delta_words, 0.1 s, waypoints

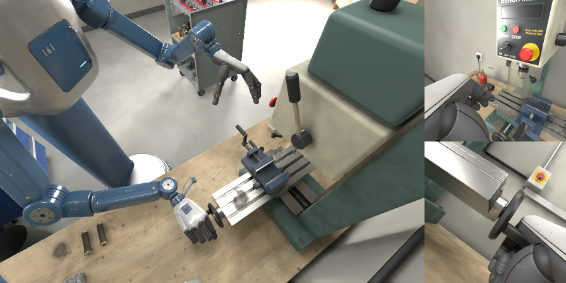R -26 881 131, 50 67 -55, 45 -75 -49, 0, tips 30 62 114, 24 72 173, 8 62 106, -14 57 94, -31 55 84. L 76 550 582, 3 81 -58, -100 7 6, 136, tips 21 16 175, 30 -149 177, 6 -149 178, -18 -150 173, -40 -147 146. Camera 921, -3 82 57, 100 3 0

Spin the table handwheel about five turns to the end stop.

R right 5 down 3 near 10 tipaway 0t500500500i495499499m500500501r500499501 L right 1 tipaway 0t500500500i500500500m500500500
